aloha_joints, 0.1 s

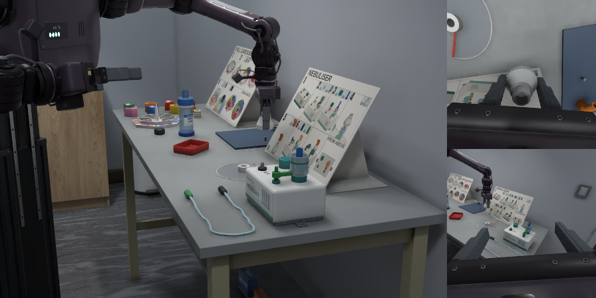R joints 10 91 -30 111 3 55 -123, 465 -216 1157, 24 97 -7, 94 -22 26, 110. L joints 71 89 -91 84 -70 2 119, 361 573 906, 0 0 -100, -56 83 0, 50. Torso joints 794. Base. Camera 1159 -995 1312, -50 82 -27, 86 51 -1
[1.234, 1.557, -1.580, 1.469, -1.223, 0.027, 2.082, 0.45, 0.172, 1.581, -0.530, 1.934, 0.051, 0.958, -2.143, 1.00, 0.794, 0.000, 0.000, 0.000]

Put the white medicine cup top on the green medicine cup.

[1.291, 1.479, -1.582, 1.520, -1.279, -0.013, 2.220, 0.36, 0.169, 1.574, -0.531, 1.930, 0.043, 0.958, -2.155, 1.00, 0.798, 0.000, 0.000, 0.000]
